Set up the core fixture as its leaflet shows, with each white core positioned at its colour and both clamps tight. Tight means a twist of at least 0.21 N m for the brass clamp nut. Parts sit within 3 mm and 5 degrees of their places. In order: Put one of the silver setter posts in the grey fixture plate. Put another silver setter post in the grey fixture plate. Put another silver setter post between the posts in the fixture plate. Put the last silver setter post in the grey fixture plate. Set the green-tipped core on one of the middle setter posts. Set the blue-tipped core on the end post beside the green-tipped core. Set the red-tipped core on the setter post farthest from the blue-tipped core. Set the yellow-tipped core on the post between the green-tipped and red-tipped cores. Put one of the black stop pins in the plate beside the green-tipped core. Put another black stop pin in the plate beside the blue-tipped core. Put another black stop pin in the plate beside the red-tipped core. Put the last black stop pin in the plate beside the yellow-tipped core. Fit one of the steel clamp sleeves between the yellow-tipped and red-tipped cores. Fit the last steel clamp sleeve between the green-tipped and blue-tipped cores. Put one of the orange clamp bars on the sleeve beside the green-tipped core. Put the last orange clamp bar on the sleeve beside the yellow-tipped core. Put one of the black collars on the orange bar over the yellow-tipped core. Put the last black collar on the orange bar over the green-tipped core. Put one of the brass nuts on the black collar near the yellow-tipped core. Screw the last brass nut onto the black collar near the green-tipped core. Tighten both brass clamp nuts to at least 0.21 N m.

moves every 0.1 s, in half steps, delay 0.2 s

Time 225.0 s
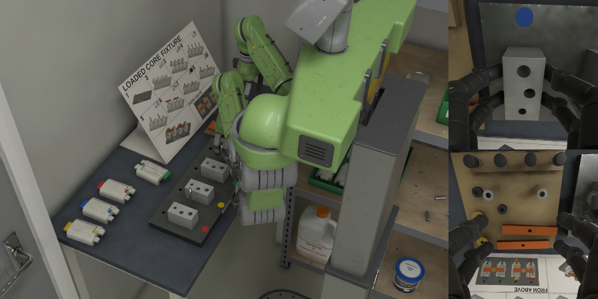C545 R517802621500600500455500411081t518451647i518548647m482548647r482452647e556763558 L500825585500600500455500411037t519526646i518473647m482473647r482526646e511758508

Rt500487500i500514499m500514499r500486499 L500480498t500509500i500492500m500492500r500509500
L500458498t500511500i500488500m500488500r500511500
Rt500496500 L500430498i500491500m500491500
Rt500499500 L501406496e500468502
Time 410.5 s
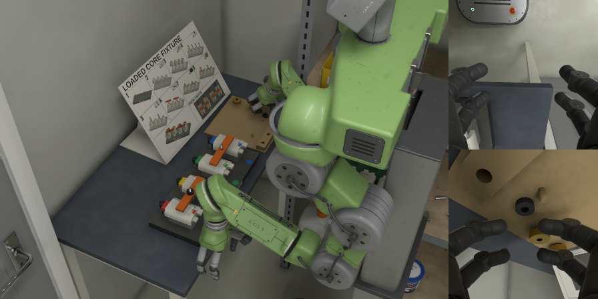C545 R531830641481588543408500461030t519477631i518523631m482523631r482477631e576777545 L492812469500600499455500411080t519548646i518452646m482452646r482548647e559766435

R498520498t500503500i500495500m500495500r500505500
R500516498t500502500i500495500m500495500r500505500
R500508498t500498500i500498500m500495500r500505500
R500506498i500500499m500495500r500505500
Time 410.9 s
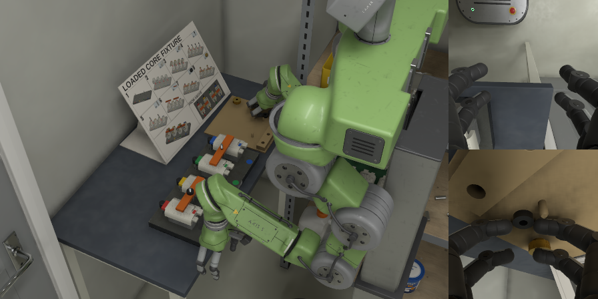C545 R530835641481588543408500461019t519482631i518517631m482517631r482482631e576778545 L492812469500600499455500411080t519548646i518452646m482452646r482548647e559766435

Rt500498500m500495500r500505500
R502506498i500501500m500495500r500505500
Rm500495500r500505500
Rm500495500r500505500
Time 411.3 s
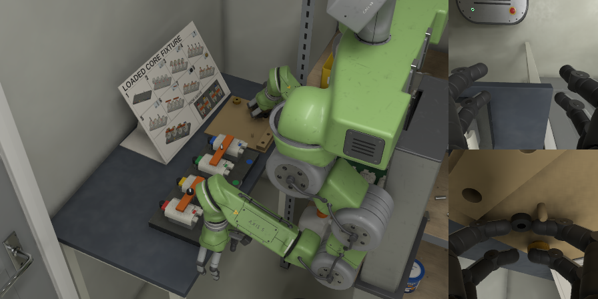C545 R530836641481588543408500461019t519481630i518516630m482512631r482488631e575778545 L492812469500600499455500411080t519548646i518452646m482452646r482548647e559766435

Rt500501501m500499500r500501500
Rt500503500i500497499m500498498r500503498
Rt500505499i500494498m500495496r500505496
hold
R500502498t500505499i500493498m500494497r500505497
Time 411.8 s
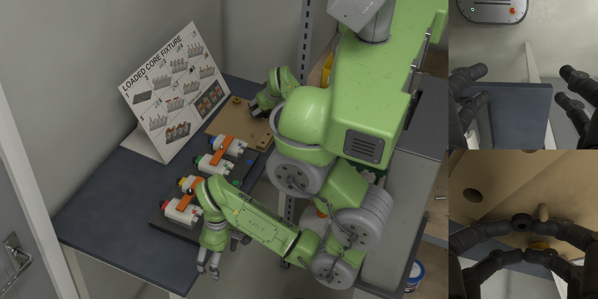C545 R530836641481588543408500461018t519483629i518516630m482507630r482493630e576778545 L492812469500600499455500411080t519548646i518452646m482452646r482548647e559766435

R500490498
R500472498
R500448498t500503499i500494498m500496498r500504498
R501428496500498500500t500502499i500496498m500498499r500502499
R491414482500486500500
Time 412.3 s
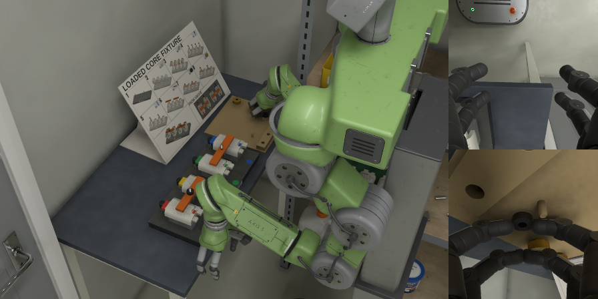C545 R530835641481588543408500461016t519484630i518516630m482506629r482494629e576778545 L492812469500600499455500411080t519548646i518452646m482452646r482548647e559766435

R481410462500470500500r500503499
R466430432500448500500t500503499m500497499
R452456411500430500500t500503498i500495498m500496498r500504498
R444476400498420500500t500504498m500495498r500505498
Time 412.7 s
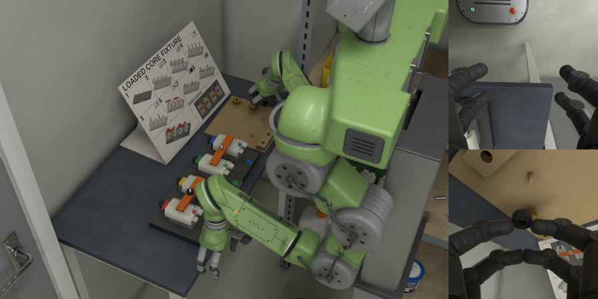C545 R528817637477588541412500452015t519484630i518515630m482506630r482493630e576776543 L492812469500600499455500411080t519548646i518452646m482452646r482548647e559766435

R442482395498416500500i500494497m500495497r500505497
R442484395498414500500
R442484395500414502500t500506498i500493497m500494497r500507497
R440482397500416502500
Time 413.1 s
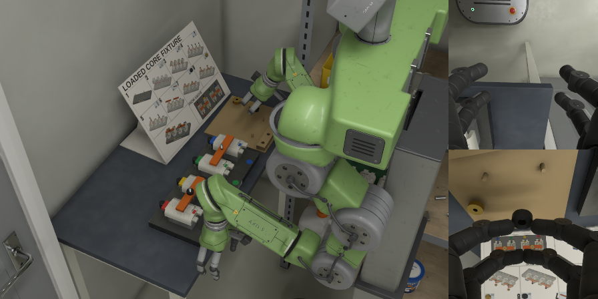C545 R517810617460588524449500414015t519484630i518515630m482506630r482494630e579775538 L492812469500600499455500411080t519548646i518452646m482452646r482548647e559766435

R439482395498416502500
R438482397498414500500
R440484399498416500500
R443486404498422502500
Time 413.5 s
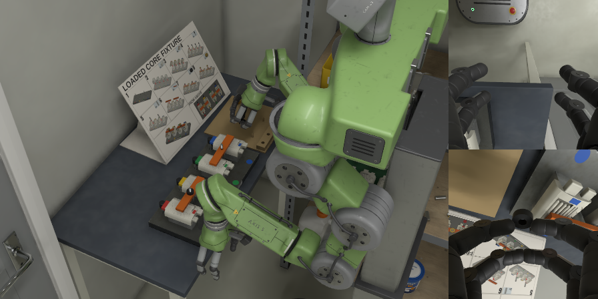C545 R504807595453588497507501400015t519485631i518516631m482506630r482494630e578773538 L492812469500600499455500411080t519548646i518452646m482452646r482548647e559766435

R452492418498432502500
R466502441498452502500
R480510466498472500500
R493510484498488500500
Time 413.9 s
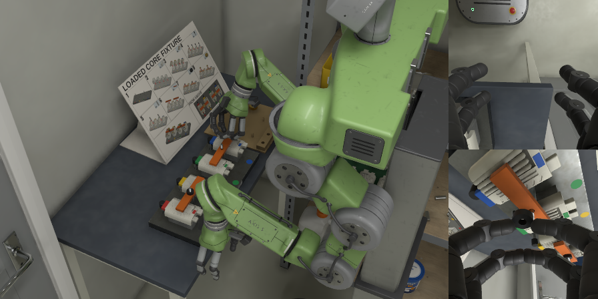C545 R494804577461589476553501415015t519485631i518516631m482506630r482494630e572771542 L492812469500600499455500411080t519548646i518452646m482452646r482548647e559766435

Rt500504497i500494498m500495498r500504498
Rt500503498i500496499m500496499r500503499
hold
R502500498i500495498
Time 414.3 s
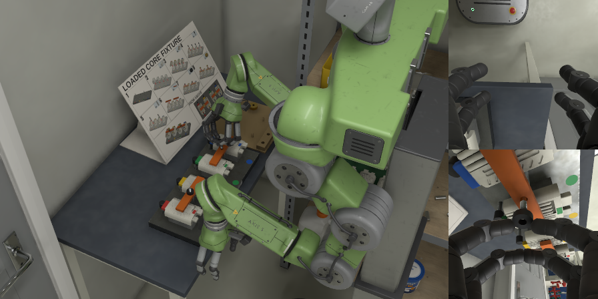C545 R490806570466588468568499427015t519485631i518516631m482506630r482494630e570770544 L492812469500600499455500411080t519548646i518452646m482452646r482548647e559766435

R503504496
R503506496
R500508498
R500508498
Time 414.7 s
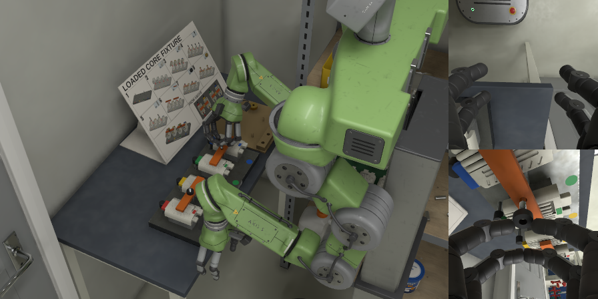C545 R491806570466588468568499427015t519485631i518516631m482506631r482494631e570770543 L492812469500600499455500411080t519548646i518452646m482452646r482548647e559766435

R502510498
R502510498
R500510498
R500508498
